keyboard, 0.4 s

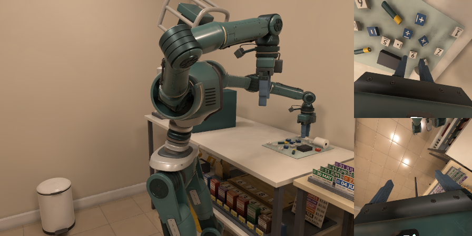R 260 164 879, 0 100 0, 35 0 94, 110. L 691 498 1547, 0 100 0, 77 0 64, 30. Base. Camera 562, 0 24 97, 100 2 0

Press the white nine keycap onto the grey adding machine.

L> a1 f31 w1
